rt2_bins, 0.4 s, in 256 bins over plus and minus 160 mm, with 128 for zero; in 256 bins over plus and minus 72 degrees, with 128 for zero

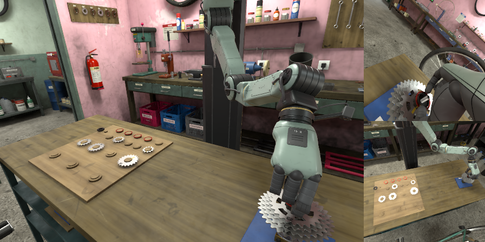R 774 309 129, 2 -5 -100, 100 -5 2, 20, tips 24 29 129, 23 83 131, 8 53 81, -14 50 72. Base. Camera 1150 226 450, -86 -36 -37, -36 93 -5

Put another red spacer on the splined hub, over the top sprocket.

0 128 128 122 128 128 128 245 128 128 128 128 128 128 128 128 128 128 128 128 128 128 128
